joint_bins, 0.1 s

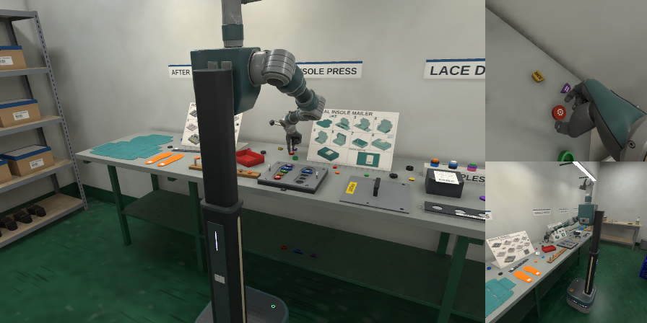R joints 57 10 -85 52 29 -47 64, 677 1 35, 0 0 -100, 100 -1 0, 29, tips 15 16 125, 15 77 125, 7 43 74, -10 40 66, -22 39 60. Torso joints 884. Base. Camera -922 -566 603, 81 46 -35, 48 -88 -4

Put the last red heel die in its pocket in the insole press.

127 126 128 124 127 131 128 74 128 129 128 128 127 128 128 128 128 128 128 128 128 128 128 128 128 128 128
